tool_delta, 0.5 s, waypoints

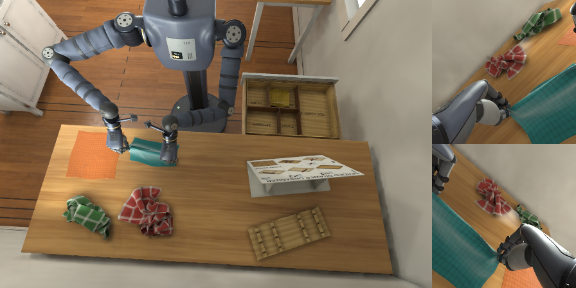R -436 957 284, 0 100 -3, -5 -3 -100, 0, tips 14 37 125, 22 50 126, 4 49 125, -13 47 121, -27 49 109. L -220 959 238, 0 100 0, 22 0 97, 0, tips 15 -39 125, 21 -51 126, 4 -48 125, -13 -47 122, -28 -49 109. Base. Camera 1202, 1 95 30, 100 -1 0

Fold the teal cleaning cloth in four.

R555475457501500494500t502516494i498491496m500496498r500500500l500500500 L451546457500500494500t501486495i500509497m500502499r500499500l500500500 B500500500
